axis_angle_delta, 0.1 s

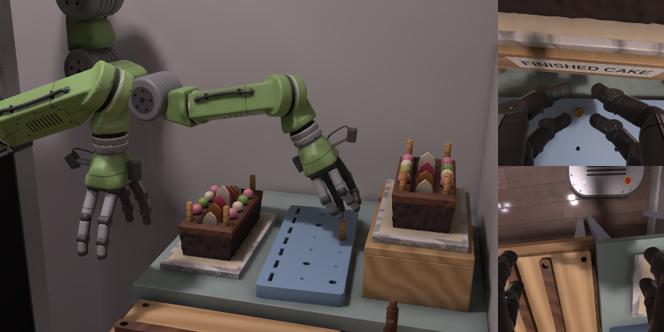R 338 -153 117, 0 0 -100, 0 100 0, 126, tips 18 -74 147, 18 74 147, -18 74 147, -18 -74 147. L 678 148 102, 52 7 -85, 13 -99 0, 19, tips 18 18 147, 18 -18 147, -18 -18 147, -18 18 146. Base. Camera 919 -1035 587, -34 89 -32, 93 36 0

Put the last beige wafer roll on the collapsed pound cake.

right position: 0.0 0.0 0.0; rotation: 0.87 0.50 -0.02 0.1
left position: 0.6 0.4 -0.2; rotation: 0.44 -0.86 0.24 0.5; gripper: 1.9; thumb: 0.0 0.0 0.0; index: 0.0 0.0 0.0; middle: 0.0 0.0 0.0; ring: 0.0 0.0 0.0
base: 0.0 0.0 0.0
